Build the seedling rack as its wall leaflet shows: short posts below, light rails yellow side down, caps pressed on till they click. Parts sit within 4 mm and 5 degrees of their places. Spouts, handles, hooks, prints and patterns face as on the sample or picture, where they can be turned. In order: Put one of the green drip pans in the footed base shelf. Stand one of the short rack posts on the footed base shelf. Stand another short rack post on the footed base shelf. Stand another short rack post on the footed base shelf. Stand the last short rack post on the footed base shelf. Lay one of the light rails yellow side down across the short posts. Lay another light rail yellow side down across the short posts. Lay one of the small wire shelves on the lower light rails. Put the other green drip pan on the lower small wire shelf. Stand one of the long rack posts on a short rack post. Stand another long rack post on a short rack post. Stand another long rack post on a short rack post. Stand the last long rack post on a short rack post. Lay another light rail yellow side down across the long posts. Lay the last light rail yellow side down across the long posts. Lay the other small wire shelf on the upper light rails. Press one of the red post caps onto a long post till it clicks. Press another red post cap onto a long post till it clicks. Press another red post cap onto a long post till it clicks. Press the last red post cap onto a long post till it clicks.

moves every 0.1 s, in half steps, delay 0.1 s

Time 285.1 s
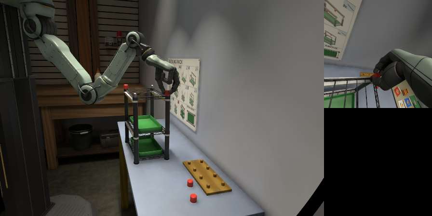C513 R507532485509600497597491476014t519540648i531572649m508574649r487552568e415540504

R500524502t502520493i498490497m499489496
R500530500t503523492i498489497m499488496
R502528500t503525491i498488496m499487495
Rt504526490i498486495
hold
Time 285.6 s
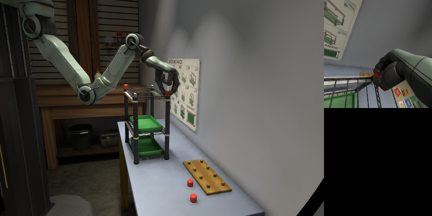C513 R507533485510599497596489476012t519542648i531572650m507574649r487552568e414541505

hold
hold
R500512500t501513496i498493498m500493498
R500502498t500499500i499500500m500499500
R502502498i500501500m500501500
R500502500
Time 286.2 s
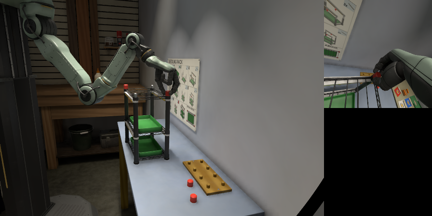C513 R507533485509600497597490476014t519540648i531572650m507574650r487552568e414541504

Rt500501500i500501500m500501500
Rt500499500i500501500m500501500
Rt500495500i500505500m500505500r500500501
Rt500492500i499508500m501507500r500498505
R502502500t500493501r500497508
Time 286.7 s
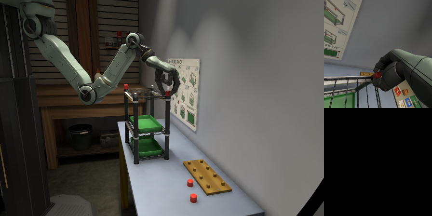C513 R507533485509600497597491476021t519537648i532576650m507579650r487552568e414541504

Rm501502500r500497508
Ri500501500m500499500r500499506
Ri500499500r500500504
Ri500499500m500499500
hold
R500492500t500498500i500502500m500501500
